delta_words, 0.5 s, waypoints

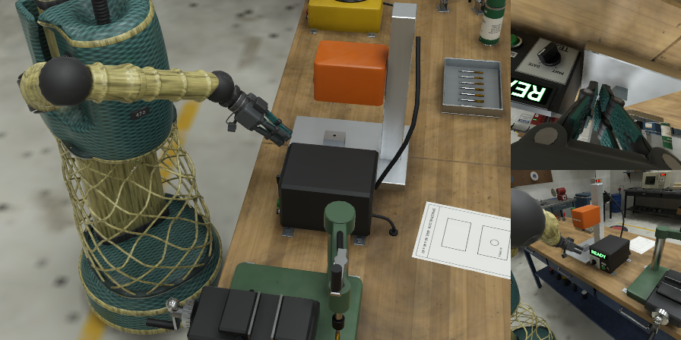R 5 1351 1600, 73 67 -16, 21 1 98, 7. Camera 1476, -4 68 73, 100 5 0

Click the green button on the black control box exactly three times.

R left 67 down 33 near 97 tipleft 1 close 6
